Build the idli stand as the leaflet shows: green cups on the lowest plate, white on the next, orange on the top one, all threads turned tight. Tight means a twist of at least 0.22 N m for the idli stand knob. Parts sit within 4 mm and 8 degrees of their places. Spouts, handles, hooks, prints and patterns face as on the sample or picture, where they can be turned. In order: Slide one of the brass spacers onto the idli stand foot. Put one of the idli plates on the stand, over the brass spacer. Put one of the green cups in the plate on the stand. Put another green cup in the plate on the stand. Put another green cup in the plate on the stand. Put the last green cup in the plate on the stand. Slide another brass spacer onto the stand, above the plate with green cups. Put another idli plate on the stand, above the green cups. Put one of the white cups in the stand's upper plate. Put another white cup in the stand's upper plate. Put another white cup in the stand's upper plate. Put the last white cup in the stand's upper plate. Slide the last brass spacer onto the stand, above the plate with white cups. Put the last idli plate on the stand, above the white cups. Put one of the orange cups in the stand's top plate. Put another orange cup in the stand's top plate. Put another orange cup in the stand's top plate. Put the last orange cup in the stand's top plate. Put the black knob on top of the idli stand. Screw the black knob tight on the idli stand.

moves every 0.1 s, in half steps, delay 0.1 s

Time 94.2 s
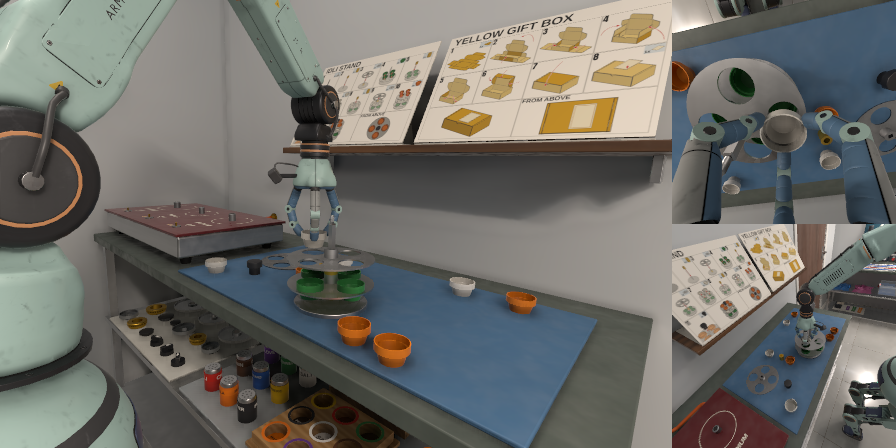C509 R487529433499600501491499600048t500468646i527515646m472516646e450418371

R500520502498498498500
R500528500
R500528500
R498524500
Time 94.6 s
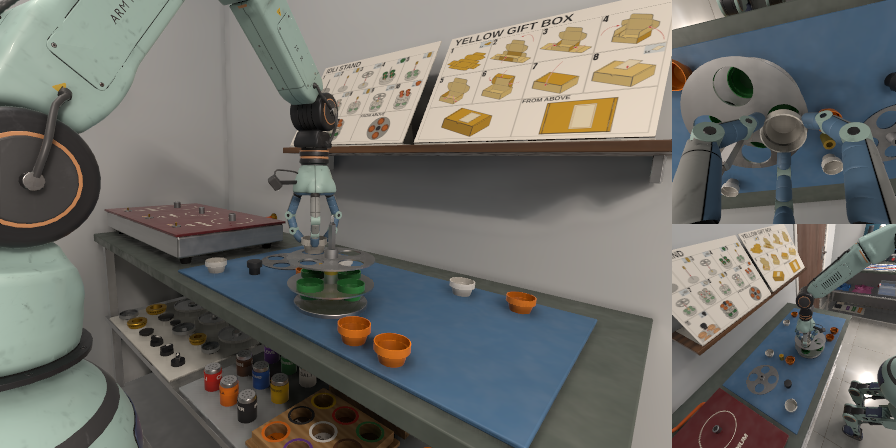C509 R487533433501600499490501599048t500468646i527515646m472516646e451419374

R500514500
hold
hold
hold
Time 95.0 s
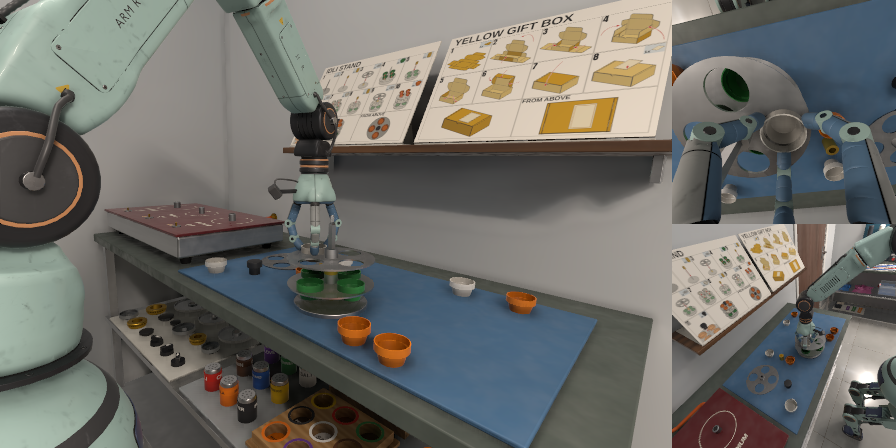C509 R487536433501600499490501599048t500468646i527515646m472516646e452420375

Rt500505499i494497499m505497499
R500498500t500501500i499500500m501500500
Rt500498500i502501500m498501500
R500496500t500496500i504502500m497502500
R500490500t500494500i506503500m495502500
R496484502m496502500
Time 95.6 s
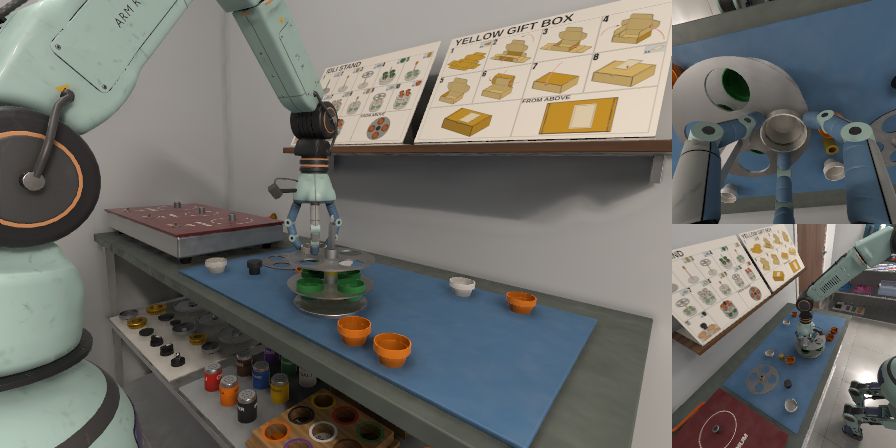C509 R487536433501600499490501599053t500465647i529517647m470518646e452420375

R483476514t500498500i503502500m498501500
R466472527i501501500
R445478539
R430488546
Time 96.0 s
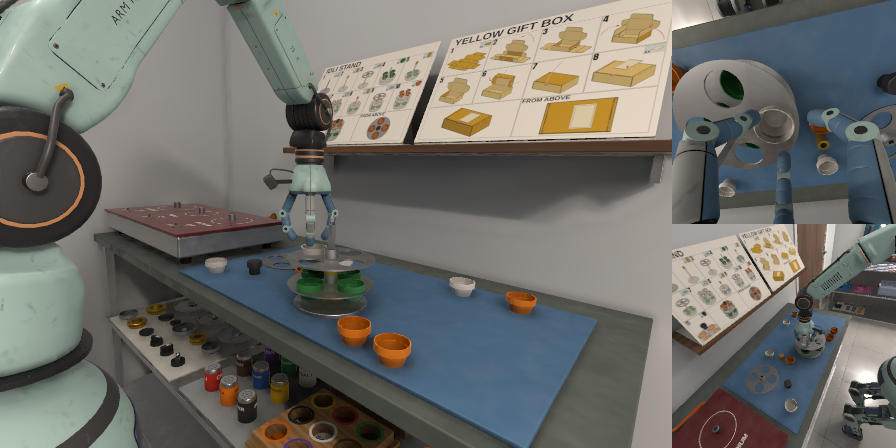C509 R484531436501600500490501599062t500461647i534519647m467519646e450419374

R420498549500504500500
R416508548500506500500
R414516548500508502500
R418522548502510502500
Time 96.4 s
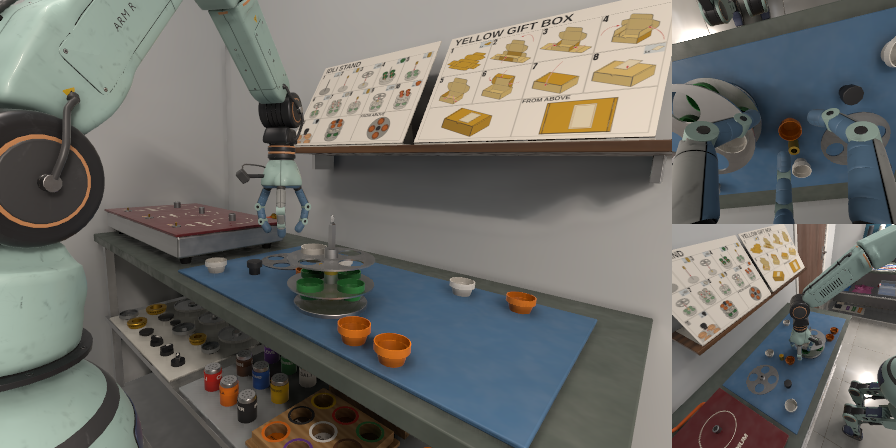C509 R467530447501600499492501600062t500461647i534519647m467519646e445420379

R420528547502512502500
R416532546502512502500
R418534546502512502500
R422534543500512500500
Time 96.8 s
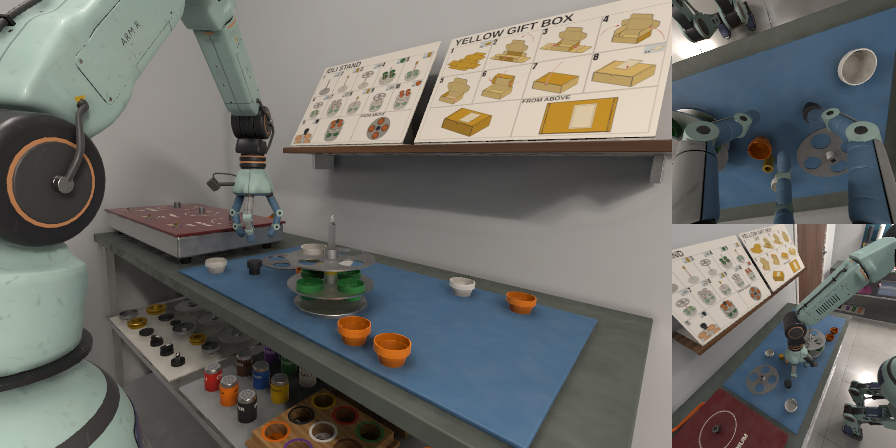C509 R449536458501600499501501600062t500461647i534519647m467519646e440424387

R422538545500510500500
R422540543502510502500
R431538538502508502500
R443532531502506502500
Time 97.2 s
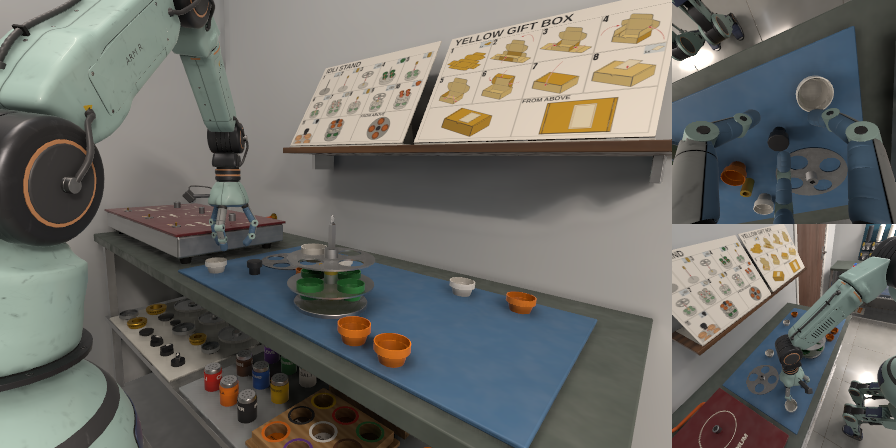C509 R432544468500600499509501600062t500461647i534519647m467519646e433432397

R462524521
R479516512
R490508505
hold
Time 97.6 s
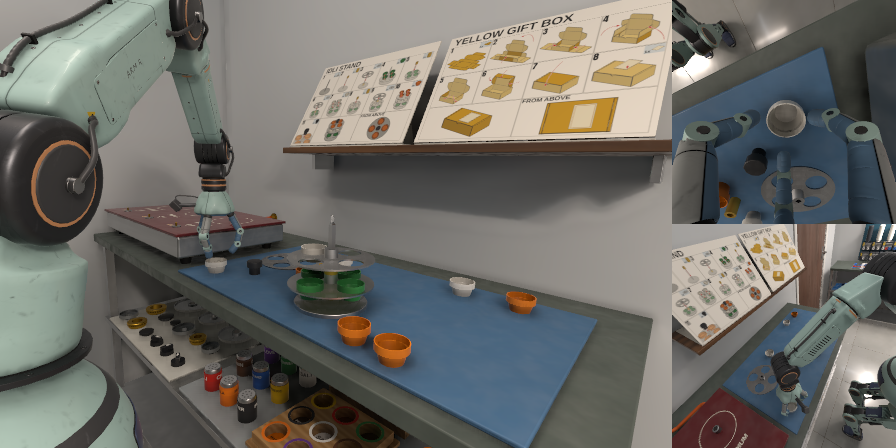C509 R422550473500600500512500599062t500461647i534519647m467519646e429437403

R500500500
hold
hold
R502506500
R502512500
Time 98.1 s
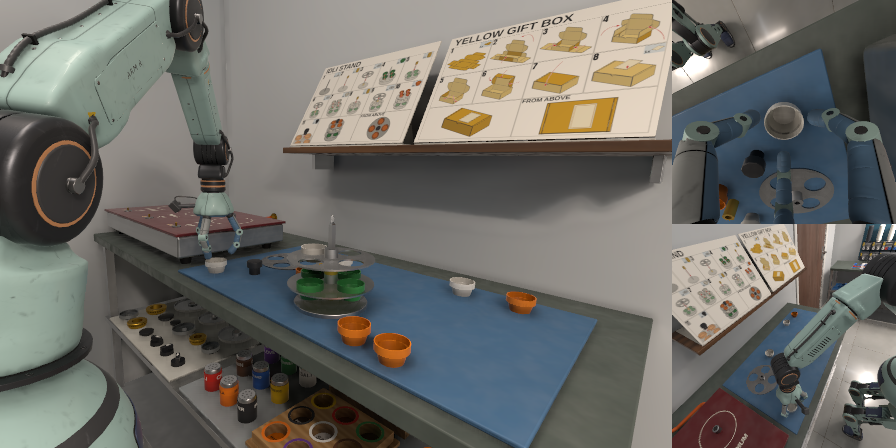C509 R422550473500600500512500599062t500461647i534519647m467519646e429437403

R502520502
R502526502
R500524500
R500516500
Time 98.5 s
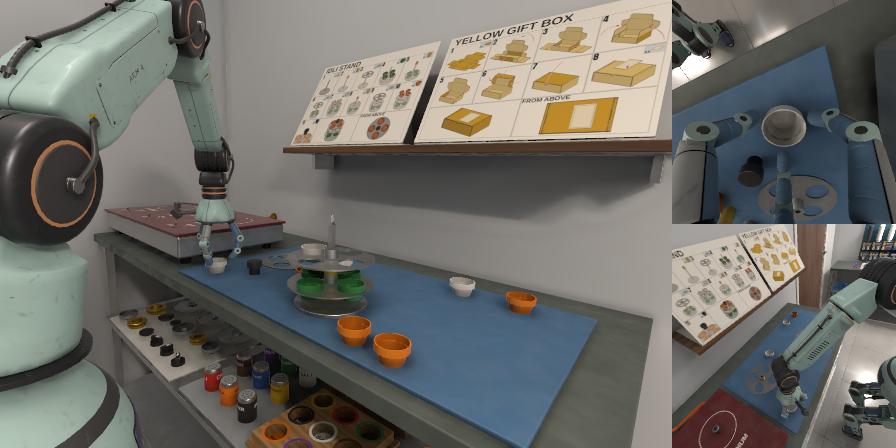C509 R422555473500600500512500599062t500461647i534519647m467519646e429439405

hold
R500502500
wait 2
Rt500505500i495498500m504498500
hold
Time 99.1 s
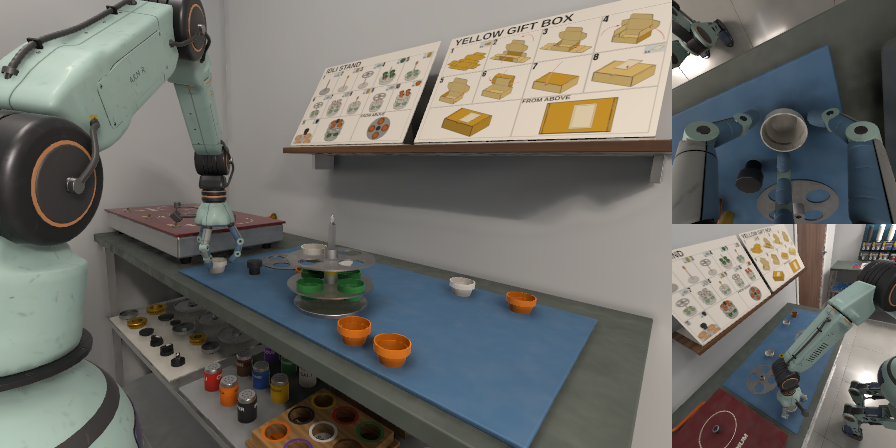C509 R422556473500600500512500599062t500461647i534519647m467519646e429440406

Rt500505500i495497500m504498500
Rt500505500i496497500m504498500
Rt500505500i496497500m504498500
Rt500501499i498498499m501499499
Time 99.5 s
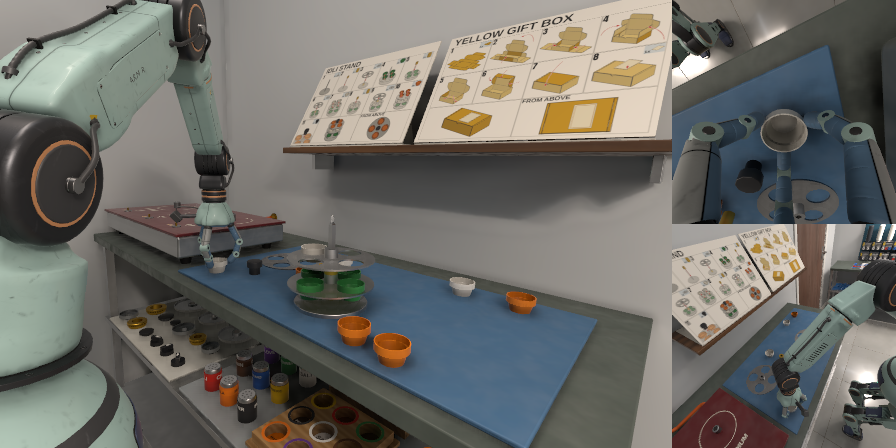C509 R422556473500600500512500599051t500467647i529517647m471517647e429440406

Rt500504498i494496497m505497498
Rt500508497i489494496m510494497
R500498500t500510497i488493496m511494496
R502488498i489494497m511494497
R505478493
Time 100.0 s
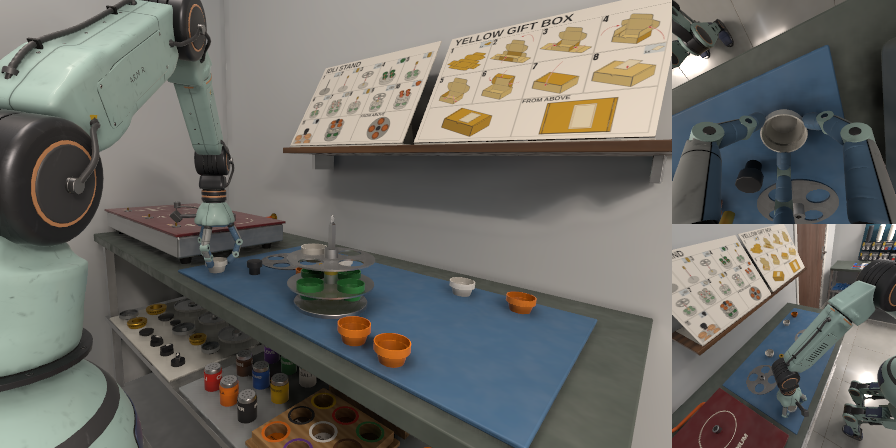C509 R422556473500600500512500599049t500468646i527516646m471516646e429440406

R520464478500502500500i490493497
R535454461
R549450445500504500500
R558454435500506500500
